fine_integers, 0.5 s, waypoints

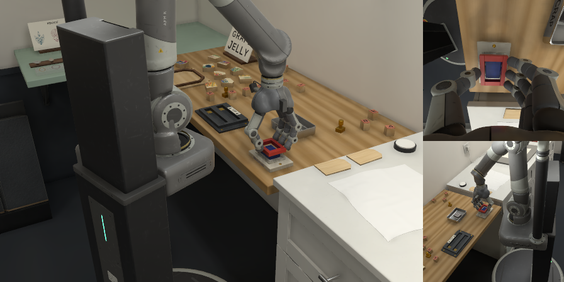R 330 -137 883, 2 -1 -100, 95 -31 2, 52, tips 0 -39 175, 30 36 178, 0 36 178, -30 36 178. Base. Camera -615 -887 1539, 60 64 -48, 71 -70 -3
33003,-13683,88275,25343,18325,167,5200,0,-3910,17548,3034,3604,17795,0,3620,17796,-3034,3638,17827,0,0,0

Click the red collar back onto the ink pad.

32939,-13711,87532,25266,18388,270,3729,0,-2302,17147,3034,2633,17603,0,2649,17611,-3034,2660,17633,2,0,-1
